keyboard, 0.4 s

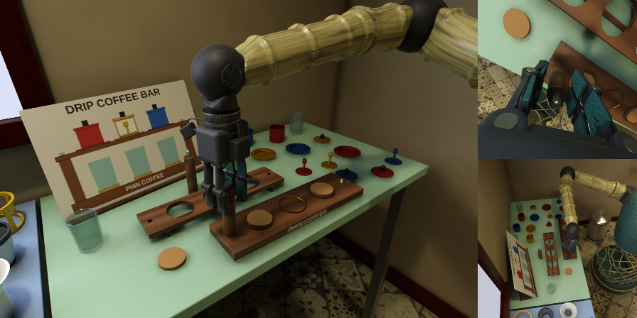R -34 311 460, 0 100 0, 67 0 75, 39. Camera 433, -2 45 89, 100 3 0

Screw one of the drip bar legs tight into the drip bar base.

> f1 w1 q14
